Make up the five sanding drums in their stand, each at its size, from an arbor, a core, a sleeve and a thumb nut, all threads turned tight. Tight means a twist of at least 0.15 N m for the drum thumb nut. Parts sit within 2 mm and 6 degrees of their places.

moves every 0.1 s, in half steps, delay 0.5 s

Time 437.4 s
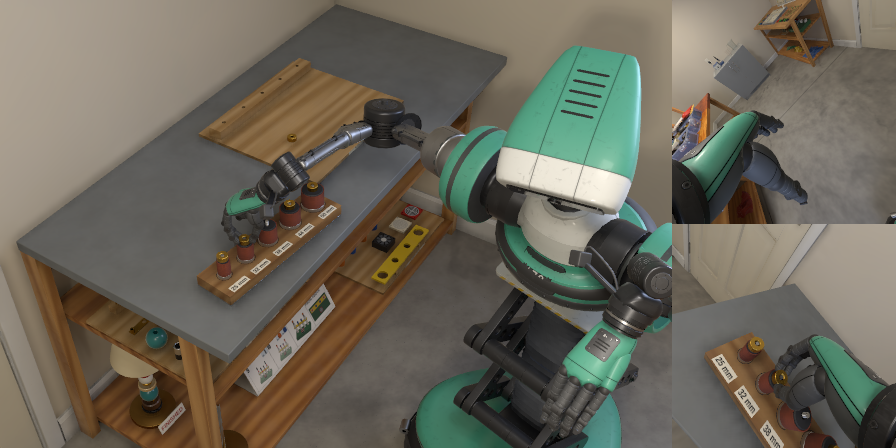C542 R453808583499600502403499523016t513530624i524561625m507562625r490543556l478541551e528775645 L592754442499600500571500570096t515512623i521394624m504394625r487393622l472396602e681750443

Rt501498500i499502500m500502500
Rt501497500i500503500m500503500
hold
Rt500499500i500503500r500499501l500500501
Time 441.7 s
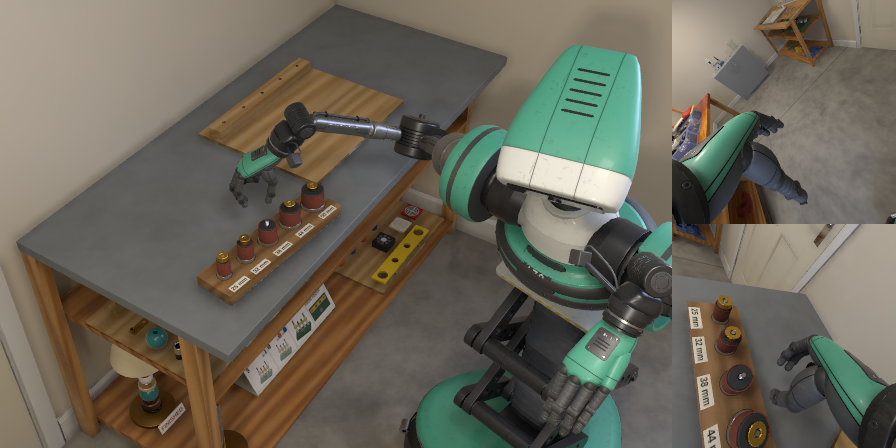C542 R458803613500600501401501487037t515521625i524573626m506573626r490540566l478540558e549789652 L592754442499600500571500570096t515512623i521394624m504394625r487393622l472396602e681750444

R519512612503486500500
R519512612501486498500
R518512610500486500500
R516512612502486501500
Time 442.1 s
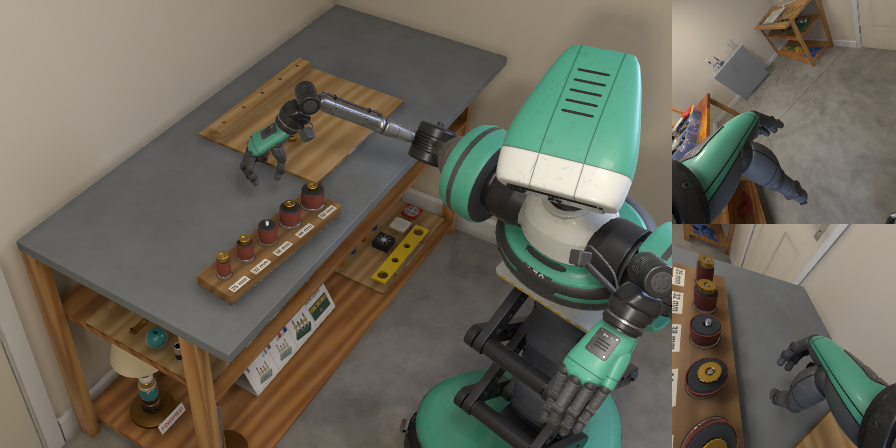C542 R461806636500600500403500477037t515521625i524573626m506573626r490540566l479539559e558794652 L592754442499600500571500570096t515512623i521394624m504394625r487393622l472396602e681750444

R518510610502486501500
R519510612501486498500
R518510610501486498500
R516512609503488500500
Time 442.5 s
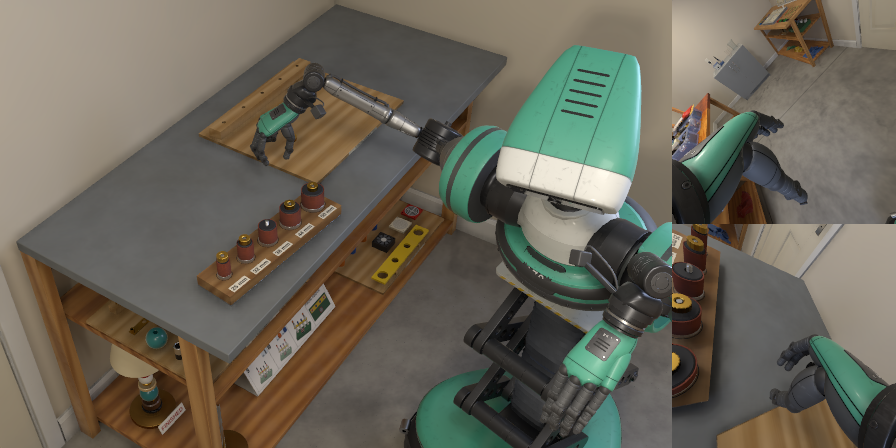C542 R465808659500600501405501467037t515521625i524573626m506573626r490540566l479539559e561794653 L592754442499600500571500570096t515512623i521394624m504394625r487393622l472396602e681750443

R515514601502488501500
R512522571503492500500
R507530538503496500500
R504522515
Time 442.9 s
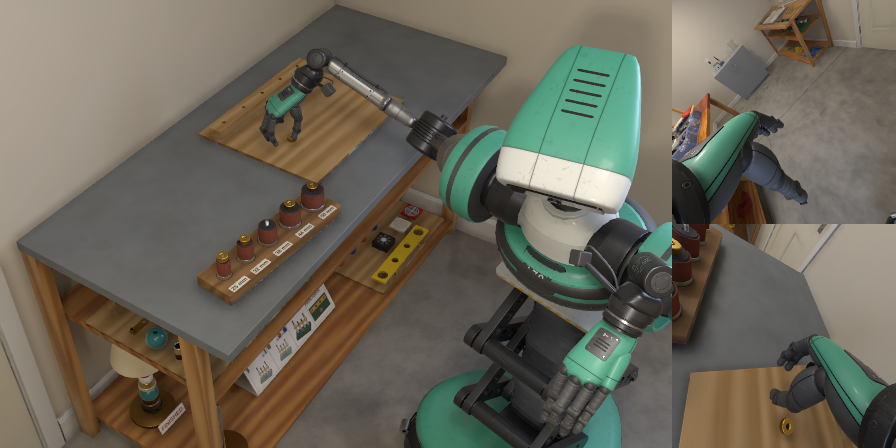C542 R468810682500600501409501458037t515521625i524573626m506573626r490540566l479539559e557790654 L592754442499600500571501570096t515512623i521394624m504394625r487393622l472396602e681750443

R501508506
hold
hold
R500500500
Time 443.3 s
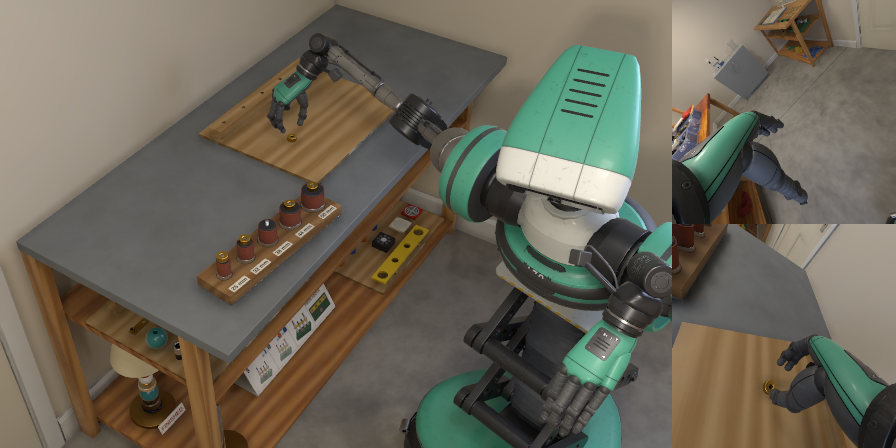C542 R471814699500600500412500452037t515521625i524573626m506573626r490540566l479539559e547779655 L592754442499600500571501570096t515512623i521394624m504394625r487393622l472396602e681750443

hold
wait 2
R502516501500498500500
R502532501
R500538500
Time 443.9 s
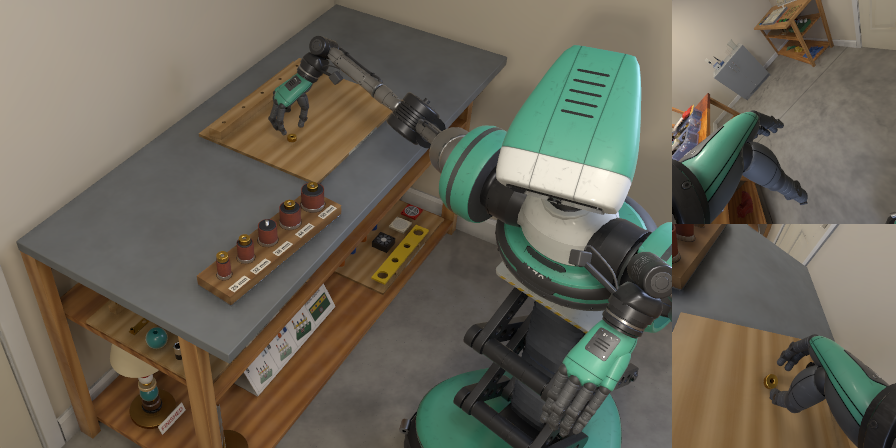C542 R471816701500600501413501451037t515521625i524573626m506573626r490540566l479539559e546778654 L592754442499600500571500570096t515512623i521394624m504394625r487393622l472396602e681750443

R500532500
R500520500
hold
hold
Ri499500499
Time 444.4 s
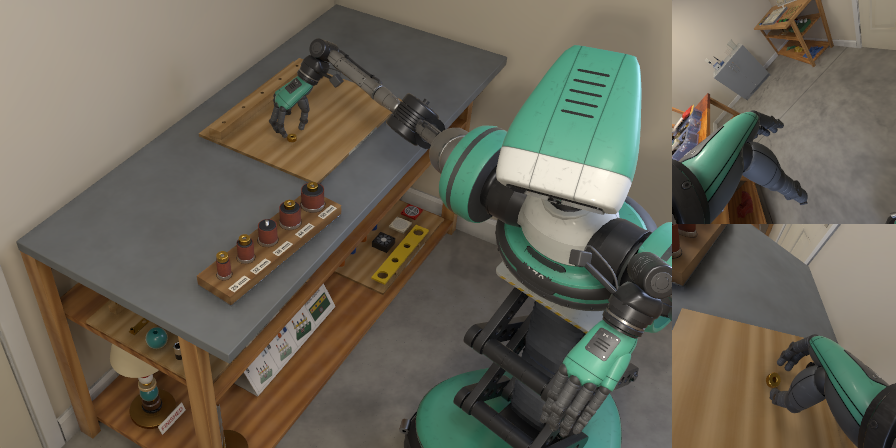C542 R471819701500600501413501451037t515521625i524573626m506573626r490540566l479539559e545779654 L592754442499600500571501570096t515512623i521394624m504394625r487393622l472396602e681750443

Rt500504500i499495500m500496500
Rt500506500i500494500m500494500
R500500503t500506500
Rt500506500i500493500m500494500
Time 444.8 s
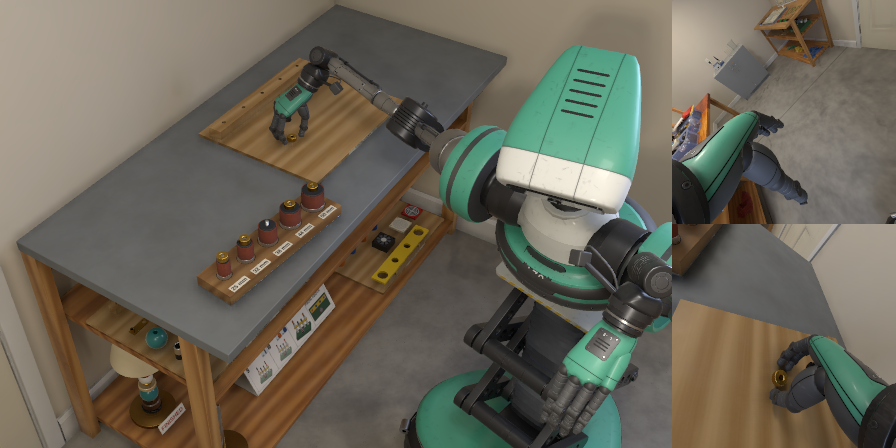C542 R471824701500600501413501451037t515521625i524573626m506573626r490540566l479539559e545780653 L592754442499600500571501570096t515512623i521394624m504394625r487393622l472396602e681750443

Rt500505500i500493500m500494500
Rt500505500i500493500m500494500
Rt500500499m500494499
Rt500506498i499496498m500498498
Rt501512497i499495498m500497498r500500498l500500498
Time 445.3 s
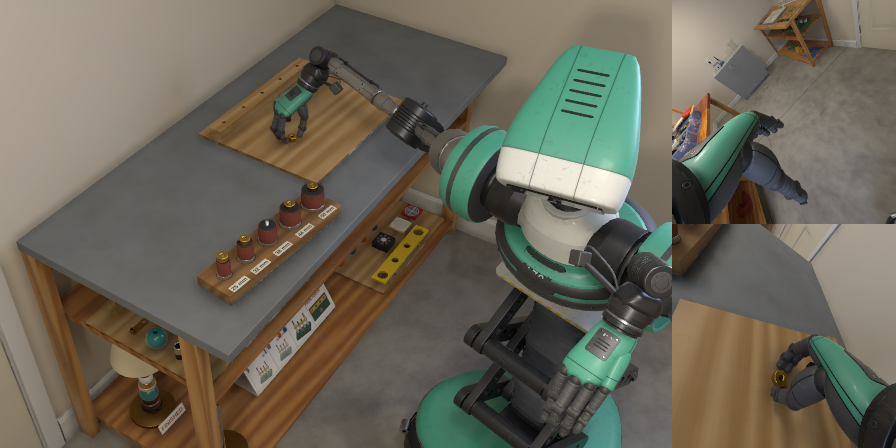C542 R471824701500600501413501451027t515526625i524568626m506568626r490540566l479539559e545780653 L592754442499600500571500570096t515512623i521394624m504394625r487393622l472396602e681750443

Rt502518495i499493497m500495497r500500497
Ri499493498l501500497
Ri498492498r500500497
R500496497m500493498r500500497l501501497
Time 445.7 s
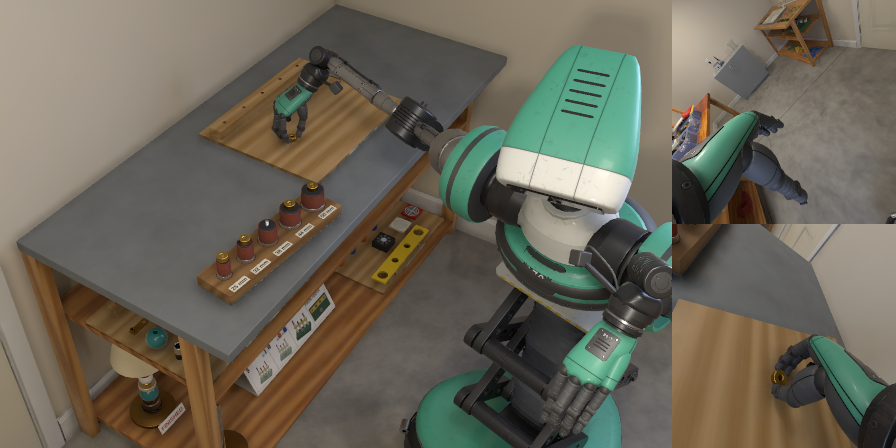C542 R471824701500600501413501451019t515528625i524563627m506562626r490540566l479539559e544780653 L592754442499600500571500570096t515512623i521394624m504394625r487393622l472396602e681750443

R499478492500498500500
R499460482500494500500i499491497r500500497l500500498
R497458458500486500500m499493497l500500498
R494468431500480500500r499500497l500500498
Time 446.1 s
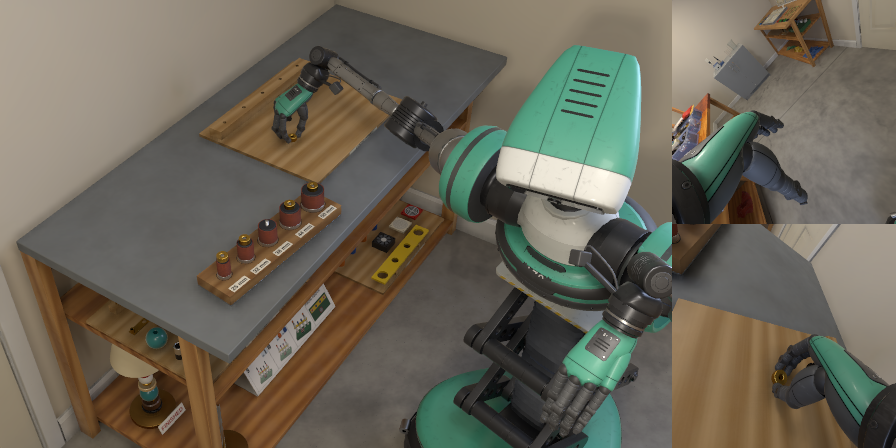C542 R471824701500600502413501451017t515530624i524562626m506562625r491540564l479539557e545780653 L592754442499600500571500570096t515512623i521394624m504394625r487393622l472396602e681750443

R493478415500476500500e532530501
R493482415497476500500
R496486432497480500500r500501499l500501499
R497490450497486500500
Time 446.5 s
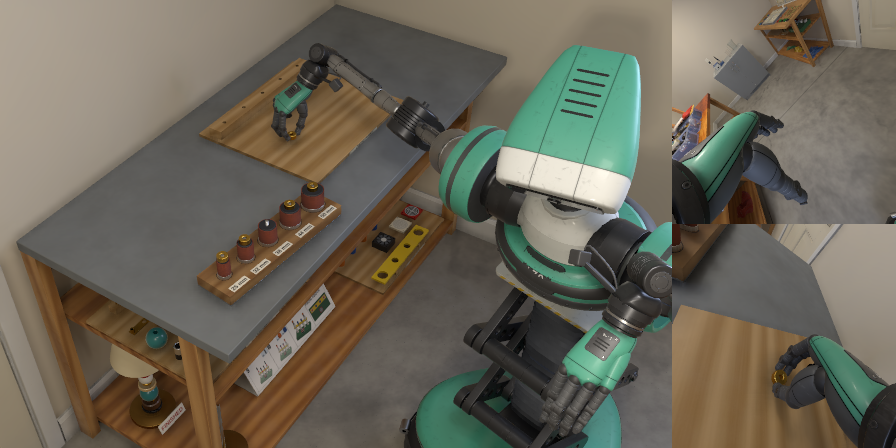C542 R471820700500600502414501449017t515530624i524562626m507563626r491540560l479540554e546780654 L591754442500600500571500570096t515512623i521394624m504394625r487393622l472396602e681750443

R497494470500492500500
Rr500501499l500501499
hold
R502500501497500500500
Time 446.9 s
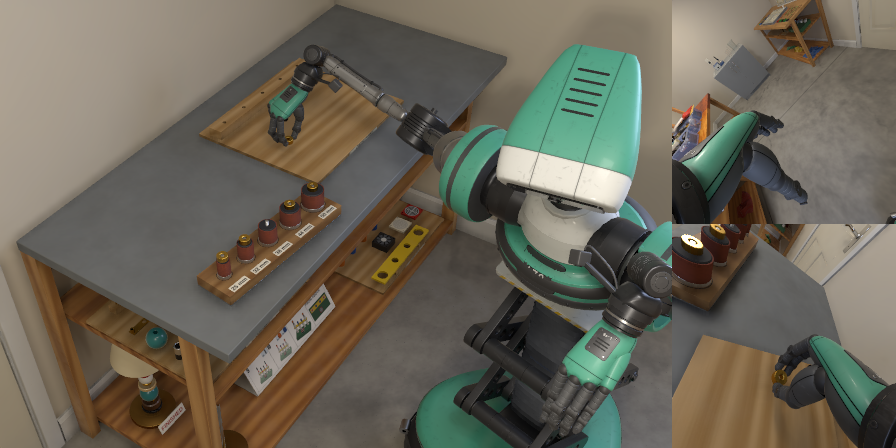C542 R470815684500600502423501437017t515530624i524562626m506562625r490540558l479540552e552785654 L591754442499600500571501570096t515512623i521394624m504394625r487393622l472396602e681749444

Rt503515496r500502499
hold
R498498496500498500500
R497492470500490500500
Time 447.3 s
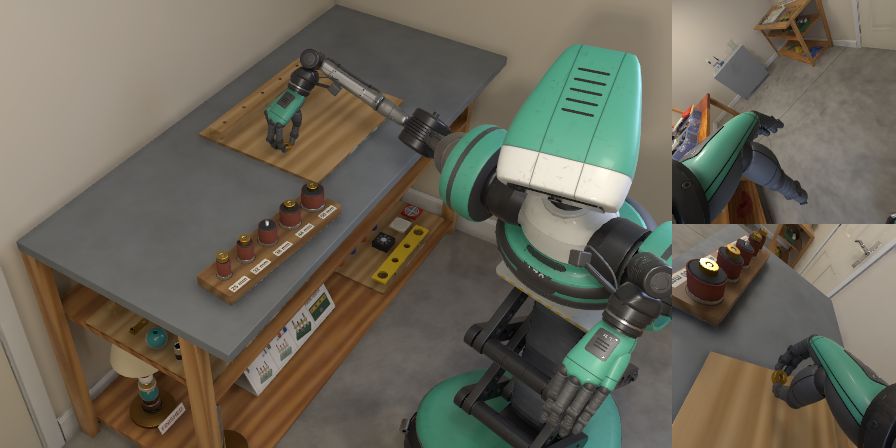C542 R469814677500600502427501432017t515530624i524562626m506562625r490541557l478541552e553787654 L591754442500600500571500570096t515512623i521394624m504394625r487393622l472396602e681749444

R495488439500482500500
R493482412500476500500
R492478397500470500500
R491476388500468500500
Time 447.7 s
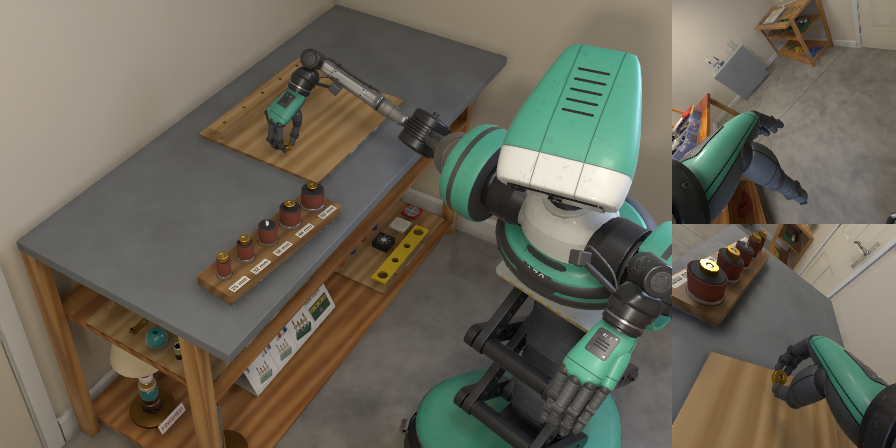C542 R469814677499600501427500432017t515530624i524562626m506562625r490543556l478542551e553788654 L591754442499600500571500570096t515512623i521394624m504394625r487393622l472396602e681749444

R490478386500466500500
R490476386497466500500e481498496
R490476386497466500500e478492496
R490478386497468500500
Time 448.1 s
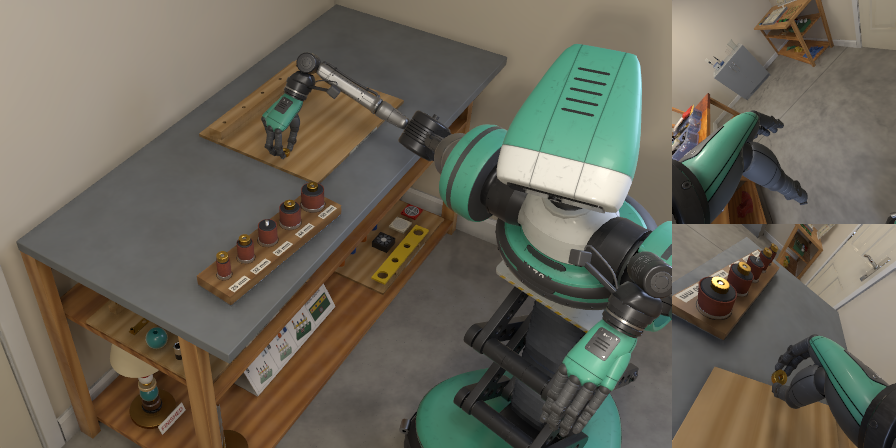C542 R468812667499600501435501424017t515530624i524562626m506562625r490543556l478542551e553790653 L592754442499600500571501570096t515512623i521394624m504394625r487393622l472396602e681749444

R490476386499468502500
R492476387499468502500
R492476387498466499500
R491478391498468499500
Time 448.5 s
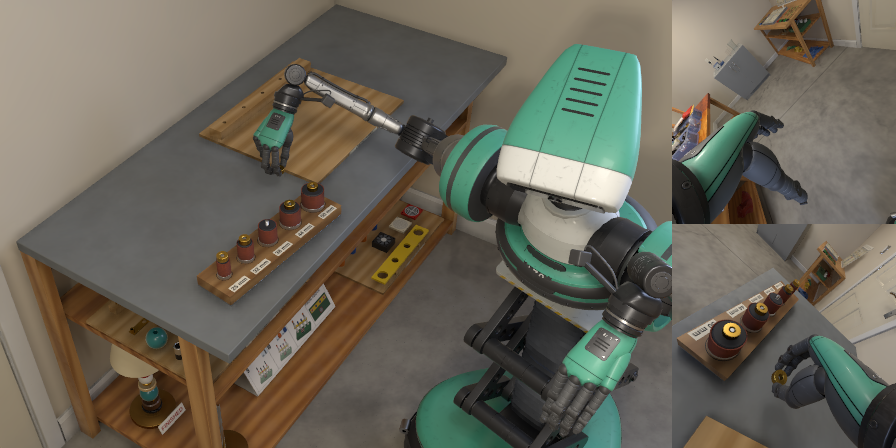C542 R467807643499600501455501411017t515530624i524562626m506562625r490543556l478542551e550791652 L592754442499600500571501570096t515512623i521394624m504394625r487393622l472396602e681750444

R491484401499472502500
R495500426499480502500e473476492
R496516455499486502500
R499518482
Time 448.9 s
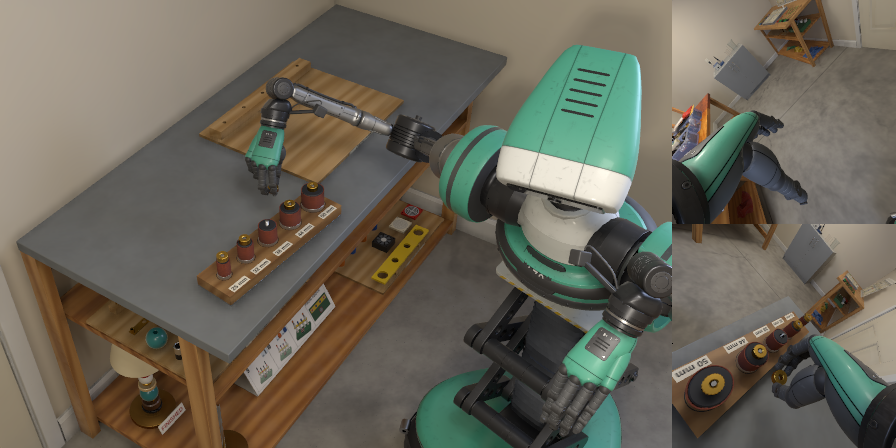C542 R465803620499600501476501403017t515530624i524562626m506562625r490543556l478542551e544789650 L592754442499600500571501570096t515512623i521394624m504394625r487393622l472396602e681750444

hold
R500500500
hold
hold
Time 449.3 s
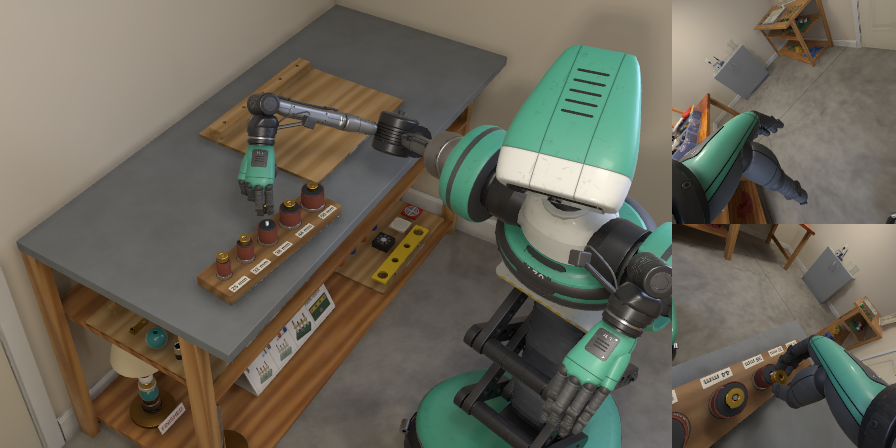C542 R464801600499600501496501400017t515530624i524562626m506562625r490543556l478542551e535783647 L591754442500600500571500570096t515512623i521394624m504394625r487393622l472396602e681750444

hold
hold
R499504502500500497500
R499508502
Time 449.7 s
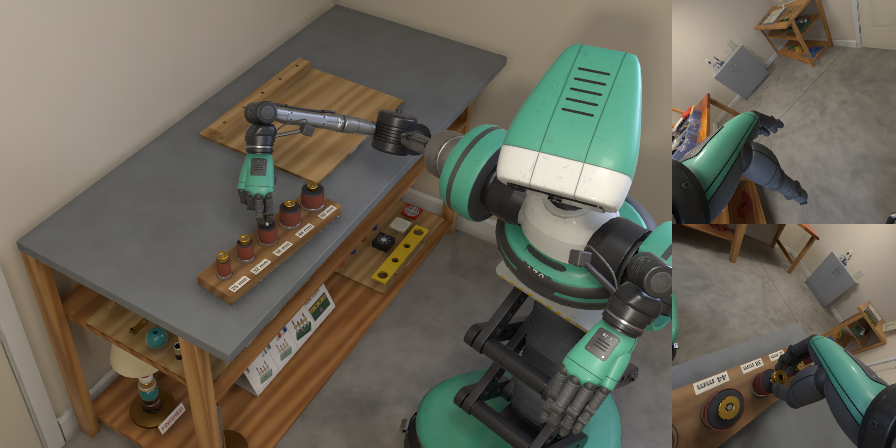C542 R464803597498600500499500400017t515530624i524562626m506562625r490543556l478542551e535783647 L591754442500600500571500570096t515512623i521394624m504394625r487393622l472396602e681749444

R499510502500500497500
R500512500
R500512500
R500512500500502500500
R500508500500512500500
R500504500500524500500t501515496i498491497m500495498
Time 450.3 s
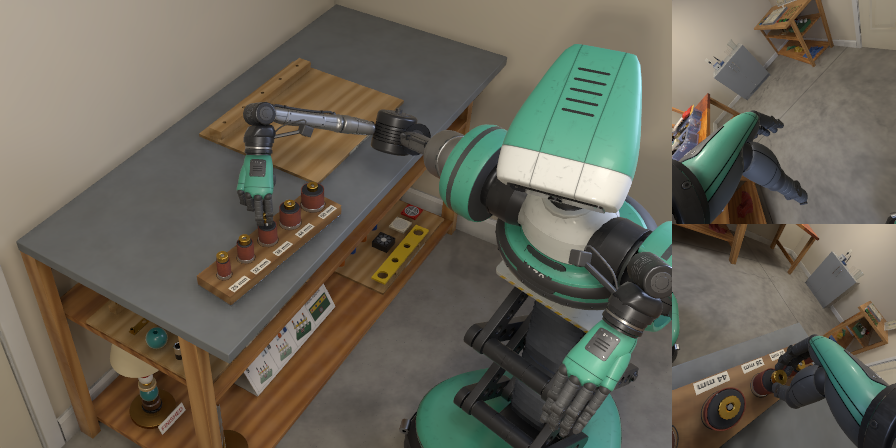C542 R464804598500600500499500400017t515530624i524562626m506562625r490543556l478542551e535783647 L591754442499600500571500570096t515512623i521394624m504394625r487393622l472396602e681749444

R500504500500532500500
R499504502500536500500
R499504502500538500500
R499502502500538500500
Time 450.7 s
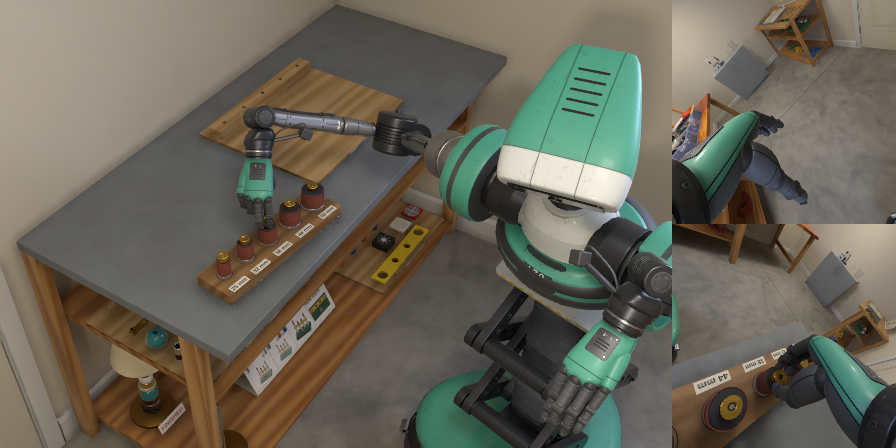C542 R464806598500600500498500400016t516530624i525562626m506561625r490543556l478542551e535783647 L592754442499600500571501570096t515512623i521394624m504394625r487393622l472396602e681749444

R499504502500538500500e523506510
R497504500501538498500
R500502500501536498500t504515495
R499502502500530500500
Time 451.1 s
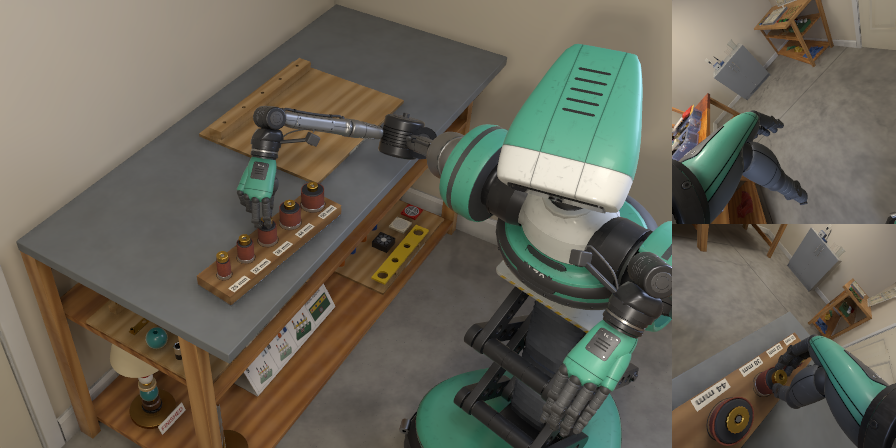C542 R464806598500600500475500403016t514530624i524561625m506562625r490543556l478542551e539787648 L592754442499600500571501570096t515512623i521394624m504394625r487393622l472396602e681749444

R499504502500518500500
hold
R500502500500502500500
hold
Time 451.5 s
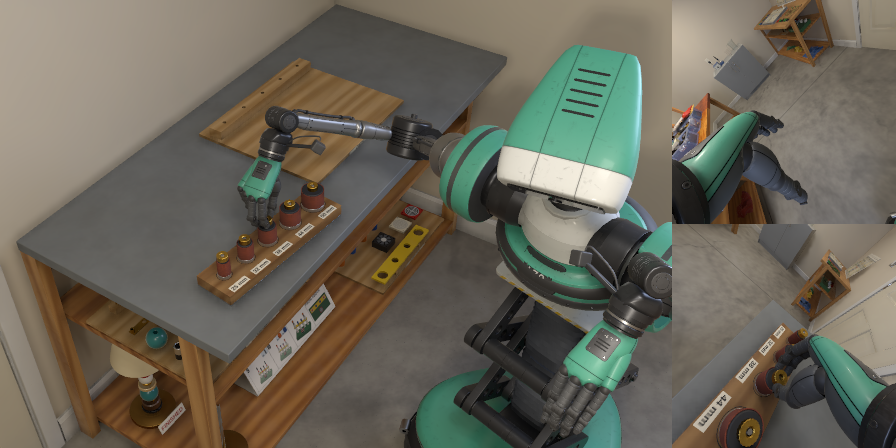C542 R464806598500600500451500413016t514530624i524561625m506562625r490543556l478542551e544788650 L592754442499600500571501570096t515512623i521394624m504394625r487393622l472396602e681750444

hold
hold
hold
R500498500502500501500t501508498i499496499m500498499
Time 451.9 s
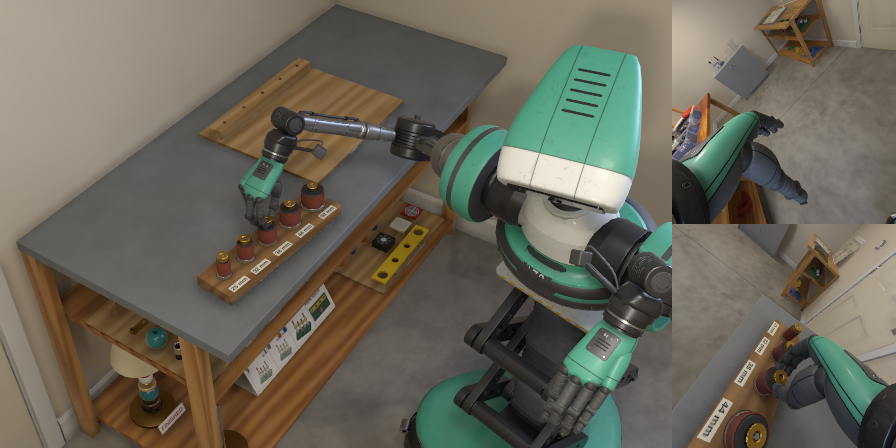C542 R464806598500600500442500419017t515530624i524562625m506562625r490543556l478542551e546789651 L592754442499600500571501570096t515512623i521394624m504394625r487393622l472396602e681750444

R502496501t501500500i500499500m500499500
R502496501502500501500t500499500i500501500m500501500
R498496503t500498500i500501500m500502500
R482498514t500498500i500502500m500503500
R467498521t500498500i500503500m500503500
R477500498t500498500i500503499m500503500
R499500467t500499500
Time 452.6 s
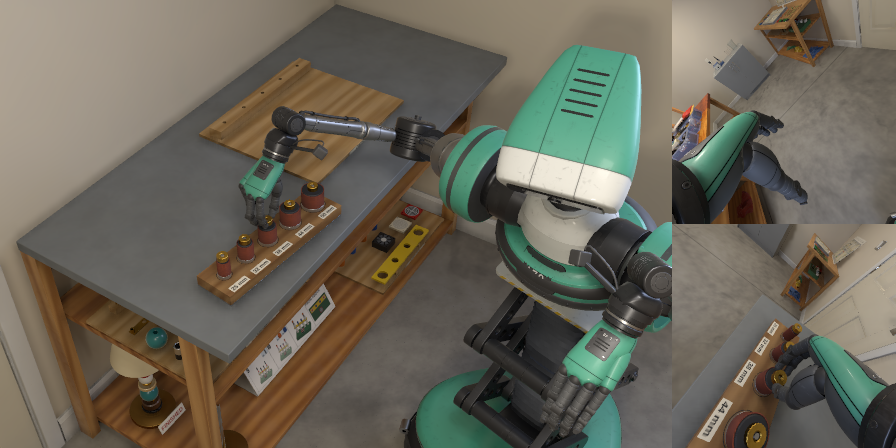C542 R464806598500600501442500419019t515529624i524562626m506562625r490543556l478542551e546790651 L591754442500600500571500570096t515512623i521394624m504394625r487393622l472396602e681750444

R530498460i499503500m500502500r500499502l500499501
R549498471r500498506l501498505
R551500495t505503500r500498506
R534500521t506505500
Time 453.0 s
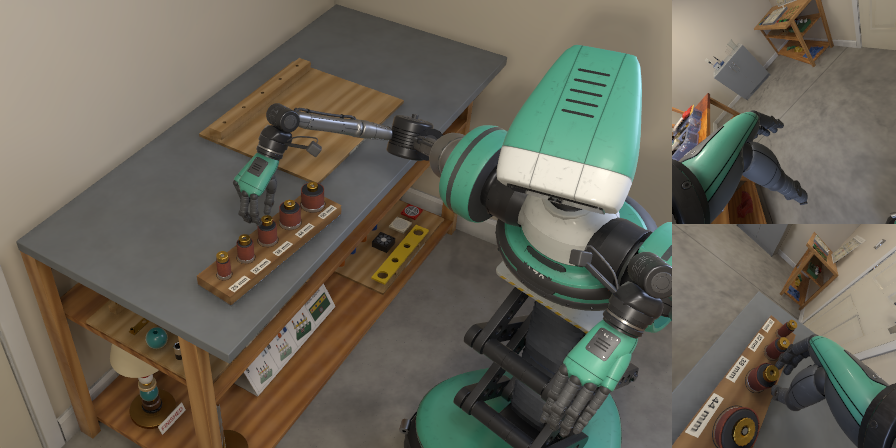C542 R460806600500600501442500419024t515526624i525565626m506565625r490543556l478542551e544789650 L592754442499600500571501570096t515512623i521394624m504394625r487393622l472396602e681750444

R502500541t501502500r500500502l500500502e516502505
R472502544r500500502l500500502
R453502530t499500500
R450502507r500500502l500500502
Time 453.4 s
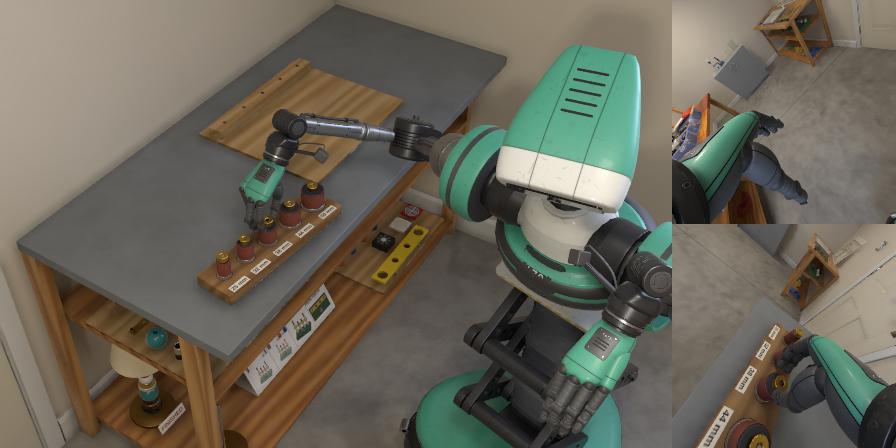C542 R466806594499600501442500419030t513523625i524569626m506568625r490541559l479540554e545789650 L591754442500600500571500570096t515512623i521394624m504394625r487393622l472396602e681750444

R468500479i499496499
R495500459
R529498457i500499500r500499501
R549498471l500499501
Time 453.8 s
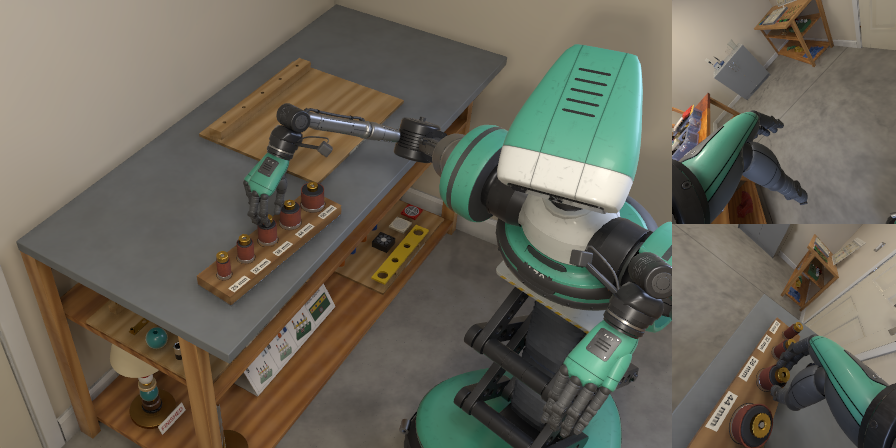C542 R465806600499600501442500418030t515526624i524571626m506572626r490541563l479540557e549791651 L592754442499600500571501570096t515512623i521394624m504394625r487393622l472396602e681749444

R550500497
R534500521t506505499
R502500541t502501500e515500506
R472500544t501500500
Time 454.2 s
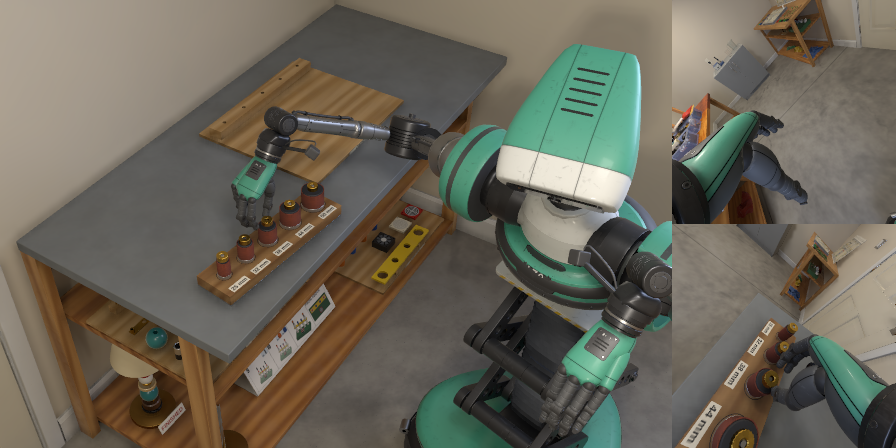C542 R460806596500600501442501419028t513524625i523568625m506568625r490541565l478540559e543788650 L591754442500600500571500570096t515512623i521394624m504394625r487393622l472396602e681749444

R453502530t499499500
R450502507t499500500
R470500480
R498498459r500500501
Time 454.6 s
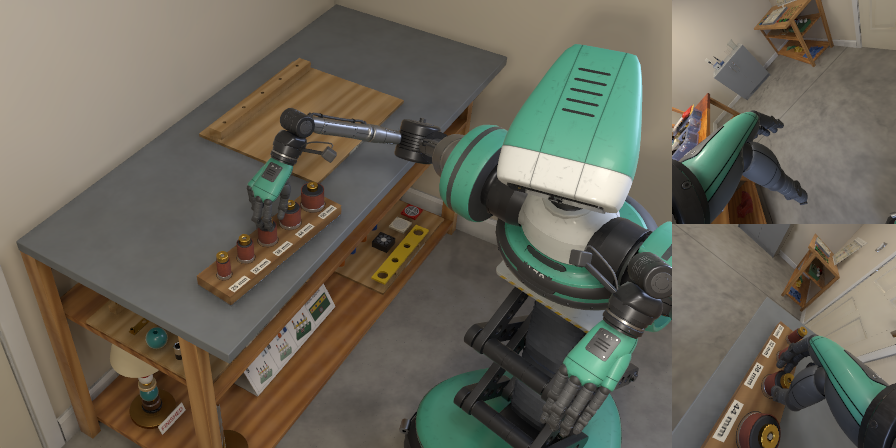C542 R468806597499600501442500419027t516526624i524568626m506568625r491540565l478539559e549792651 L592754442499600500571500570096t515512623i521394624m504394625r487393622l472396602e681749444

R529498457
R547498470
R548500496t505503500
R533500522t505505500
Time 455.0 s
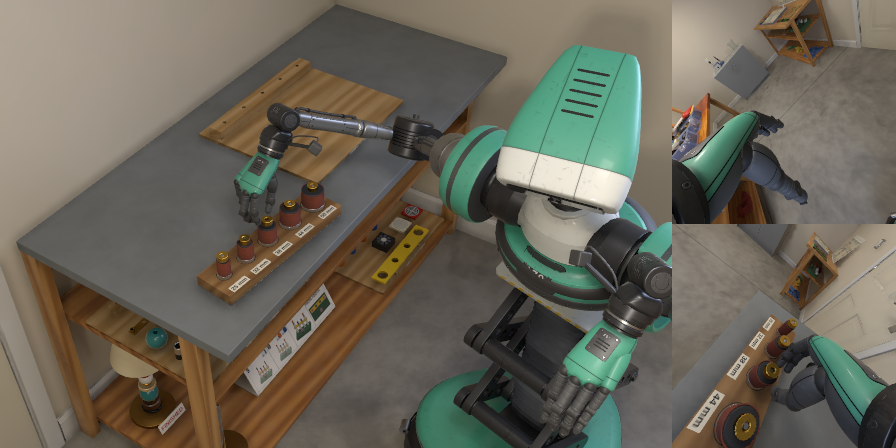C542 R460806601500600501442500419028t515525624i524569626m506568625r491540565l478539559e545789650 L591754442499600500571501570096t515512623i521394624m504394625r487393622l472396602e681750443

R502500541t501502500
R472502544
R453502530t499500500
R448502509m500495499e465474497
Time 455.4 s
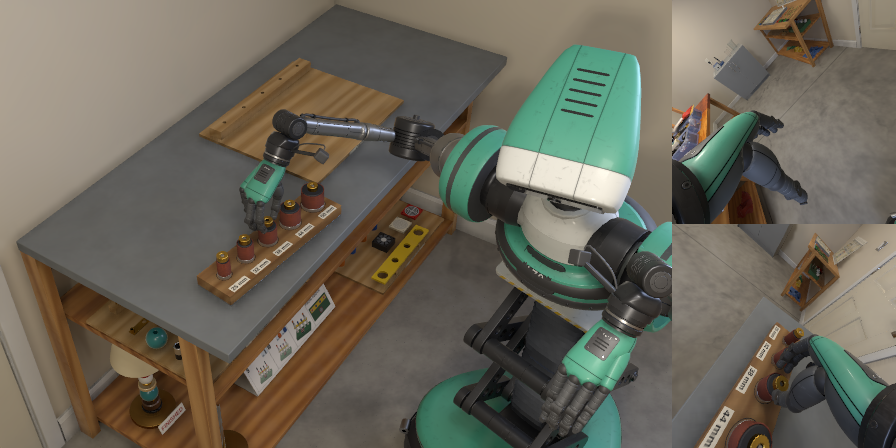C542 R466806594499600501442500419030t513523625i524568626m506568625r491540566l478539559e546789650 L591754442500600500571501570096t515512623i521394624m504394625r487393622l472396602e681750444

R469500482
R498500459
R529498457
R548498469
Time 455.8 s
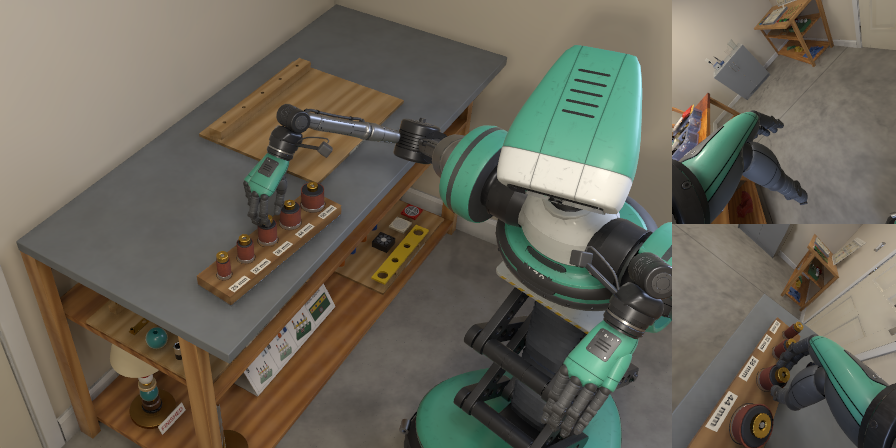C542 R465806600499600501442500418030t515526625i524570626m506571626r491540566l478539559e548791651 L592754442499600500571500570096t515512623i521394624m504394625r487393622l472396602e681750444

R548498496t505503500
R534500521t506505499
R502500541t502501500
R472502544
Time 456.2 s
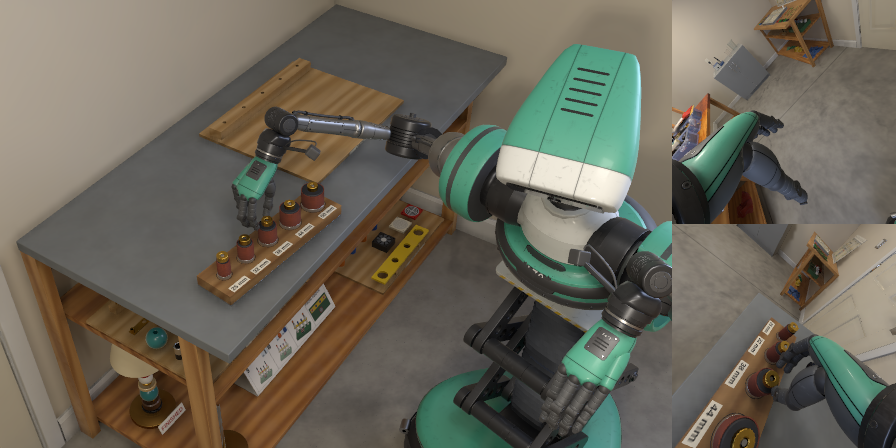C542 R461806596500600501442501419028t513525625i524568626m506568625r491540566l478539559e543788650 L591754442500600500571500570096t515512623i521394624m504394625r487393622l472396602e681749444

R450500530t499499500
R448502509
R469500482e472480497
R498500459e489486502
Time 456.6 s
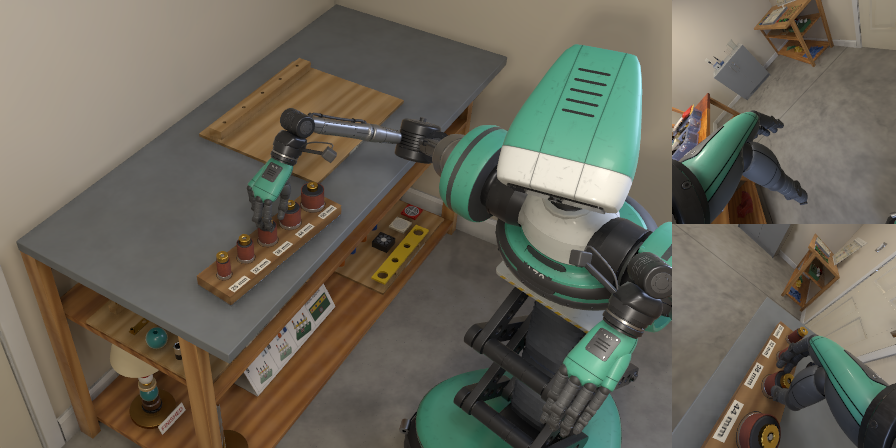C542 R469806597499600501442500419027t516526624i524568626m506568625r491540566l478539559e549791651 L592754442499600500571500570096t515512623i521394624m504394625r487393622l472396602e681749444

R529498457
R548498469
R548500496
R533500522t505506500
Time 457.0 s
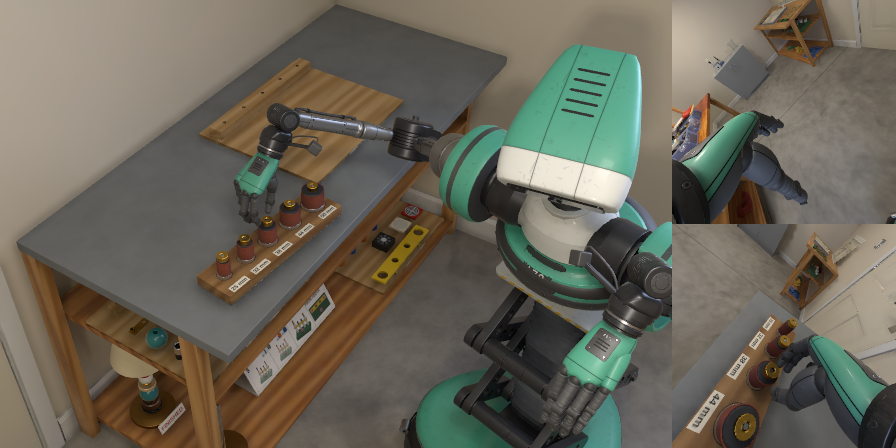C542 R460806601500600501442500419028t515525624i524569626m506568625r491540566l478539559e545789650 L591754442499600500571500570096t515512623i521394624m504394625r487393622l472396602e681750444

R502500541t501502500
R472500544
R452500531
R450502510
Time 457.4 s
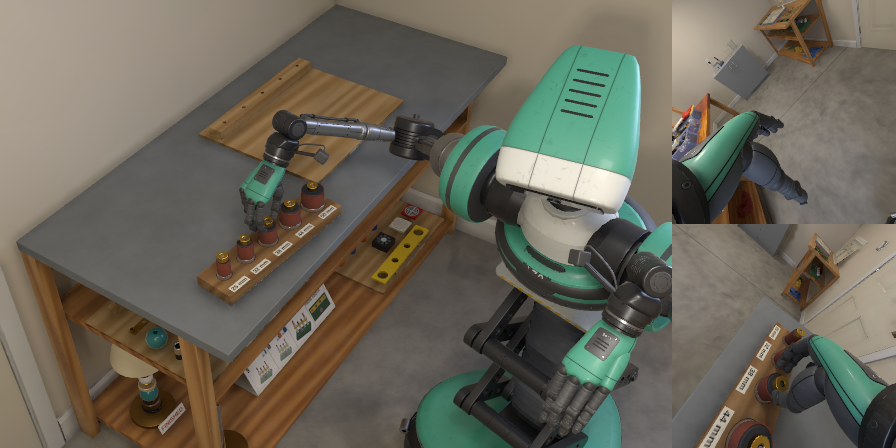C542 R466806594499600501442501419030t513523625i524568626m506568625r491540566l478539559e546789651 L591754442500600500571500570096t515512623i521394624m504394625r487393622l472396602e681750443

R470500480
R497498458
R528498456e509500504
R547498470e527508508
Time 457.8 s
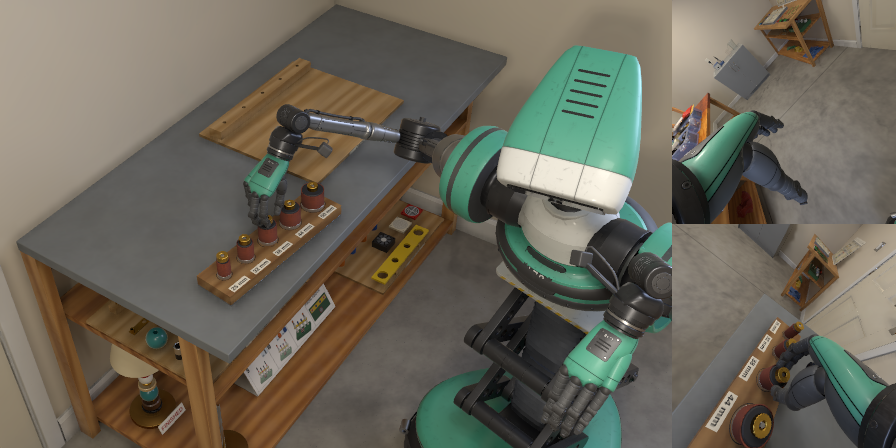C542 R465806600499600501442500418030t515526624i524570626m507571626r491540566l478539559e549791651 L592754442499600500571500570096t515512623i521394624m504394625r487393622l472396602e681750444

R550500497
R534500521t505505500
R502502541t501501500
R472500544
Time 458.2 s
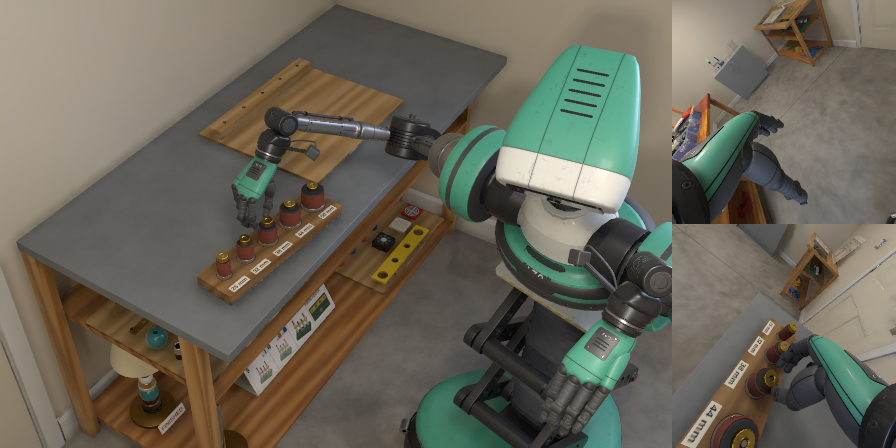C542 R460806596500600501442501419029t513524625i524568626m506568625r491540566l478539559e543788650 L591754442500600500571500570096t515512623i521394624m504394625r487393622l472396602e681750443

R453500530
R448502509
R469502482
R497500460
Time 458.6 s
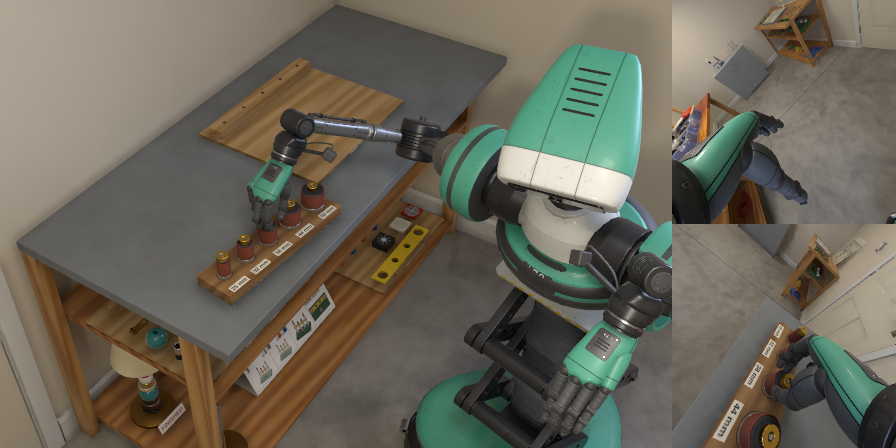C542 R469806597499600501442500419028t515525625i524568626m506568625r491540566l478539559e549791651 L592754442499600500571500570096t515512623i521394624m504394625r487393622l472396602e681749444

R529498457
R548496469e526506509
R549498494e536514509
R534500521t505505499e531514505
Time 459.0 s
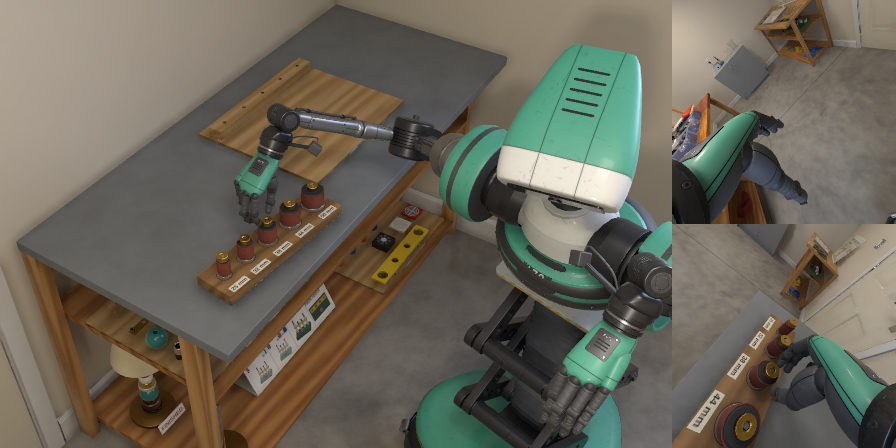C542 R460807601500600501442500419028t515525625i524569626m506568625r491540566l478539559e545789650 L591754442499600500571501570096t515512623i521394624m504394625r487393622l472396602e681749444

R499500542t501502500
R471502546
R453500530t499500500
R451502509
